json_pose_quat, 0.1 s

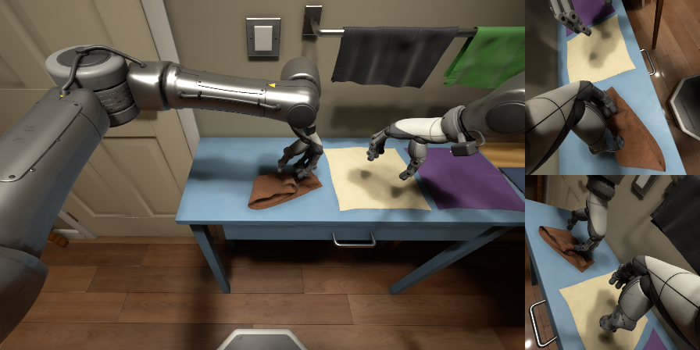R 504 -304 952, 1 0 -100, 84 54 0, 64, tips 12 11 134, 25 91 135, 6 92 136, -11 91 131. L 534 -79 899, -15 45 -88, -29 83 47, 49, tips 13 -18 134, 25 -83 135, 7 -84 135, -12 -84 131. Base. Head 0 48. Camera 134 -3 1330, 67 0 -75, 0 -100 0
{"right": {"position": [0.504, -0.304, 0.952], "rotation": [0.004, 0.480, 0.877, 0.000], "gripper": 0.064, "thumb": [0.012, 0.011, 0.134], "index": [0.025, 0.091, 0.135], "middle": [0.006, 0.092, 0.136], "ring": [-0.011, 0.091, 0.131]}, "left": {"position": [0.534, -0.079, 0.899], "rotation": [0.039, 0.164, -0.956, -0.240], "gripper": 0.049, "thumb": [0.013, -0.018, 0.134], "index": [0.025, -0.083, 0.135], "middle": [0.007, -0.084, 0.135], "ring": [-0.012, -0.084, 0.131]}, "base": [0.000, 0.000, 0.000], "head": [-0.001, 0.837]}

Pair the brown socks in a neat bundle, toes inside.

{"right": {"thumb": [0.013, 0.011, 0.134], "index": [0.025, 0.092, 0.135], "middle": [0.006, 0.092, 0.135], "ring": [-0.011, 0.092, 0.131]}, "left": {"position": [0.533, -0.079, 0.907], "rotation": [0.034, 0.156, -0.965, -0.210], "gripper": 0.052, "thumb": [0.013, -0.017, 0.134], "index": [0.025, -0.084, 0.135], "middle": [0.007, -0.085, 0.135], "ring": [-0.012, -0.085, 0.131]}}
